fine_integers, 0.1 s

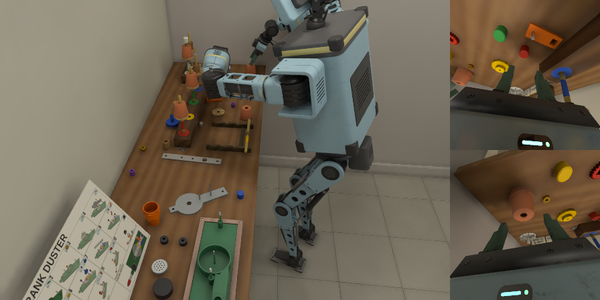R 532 -393 906, 43 19 -88, -41 91 0, 74. L 572 -92 913, 28 -30 -91, 73 68 0, 43. Base. Camera -331 1301 1877, 40 -64 -65, -86 -51 -2
53176,-39264,90570,-5515,26026,1432,7423,57173,-9217,91309,10864,25150,-2406,4289,0,0,0

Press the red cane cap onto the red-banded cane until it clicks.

53143,-39251,90585,-5518,26022,1438,7423,57396,-10197,88249,11739,24847,-2535,4289,5,26,2
